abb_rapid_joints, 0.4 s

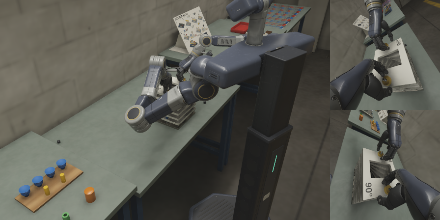R joints 37 87 -87 93 101 -58 -23, 471 -30 216, 0 1 -100, 24 97 1, 37, tips 18 23 124, 24 74 125, 7 77 126, -10 40 66, -22 39 59. L joints 58 64 -72 115 73 -78 -1, 432 137 216, 0 0 -100, -65 76 0, 39, tips 15 -20 124, 24 -74 126, 6 -74 126, -10 -40 65, -22 -39 59. Torso joints 603. Base. Camera -681 947 983, 68 -49 -54, -59 -81 -1
T_ROB_R: MoveAbsJ [36.9,86.7,-87.2,93.4,100.9,-57.9,-23.3], vmax, fine, tool0;
T_ROB_R: g_MoveTo 37.3;
T_ROB_R: Set_thumb [17.7,22.8,124.1];
T_ROB_R: Set_index [24.1,73.6,125.2];
T_ROB_R: Set_middle [7.2,76.6,125.7];
T_ROB_R: Set_ring [-9.9,40.2,66.0];
T_ROB_R: Set_little [-21.6,39.3,59.4];
T_ROB_L: MoveAbsJ [57.9,64.4,-72.3,114.7,72.6,-78.3,-1.0], vmax, fine, tool0;
T_ROB_L: g_MoveTo 39.4;
T_ROB_L: Set_thumb [15.0,-20.0,124.3];
T_ROB_L: Set_index [24.2,-74.4,125.9];
T_ROB_L: Set_middle [6.2,-74.3,125.7];
T_ROB_L: Set_ring [-9.6,-40.1,65.5];
T_ROB_L: Set_little [-21.5,-38.9,59.4];
Set_torso [603.3];
Set_base [0.0,0.0,0.0];

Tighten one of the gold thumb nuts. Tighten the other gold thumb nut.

T_ROB_R: MoveAbsJ [34.4,86.2,-86.5,86.1,102.8,-60.1,-28.4], vmax, fine, tool0;
T_ROB_R: g_MoveTo 38.7;
T_ROB_R: Set_thumb [15.5,21.1,124.1];
T_ROB_R: Set_index [24.1,73.6,125.3];
T_ROB_R: Set_middle [5.7,73.3,125.6];
T_ROB_R: Set_ring [-10.0,40.2,66.2];
T_ROB_R: Set_little [-20.9,39.3,58.9];
T_ROB_L: MoveAbsJ [57.7,64.4,-72.6,114.5,72.3,-78.5,-0.9], vmax, fine, tool0;
T_ROB_L: g_MoveTo 41.0;
T_ROB_L: Set_thumb [15.7,-19.9,124.4];
T_ROB_L: Set_index [24.0,-76.3,125.1];
T_ROB_L: Set_middle [6.8,-74.3,126.3];
T_ROB_L: Set_ring [-9.6,-40.2,65.4];
T_ROB_L: Set_little [-21.5,-39.3,59.0];
Set_base [-0.2,0.0,0.0];
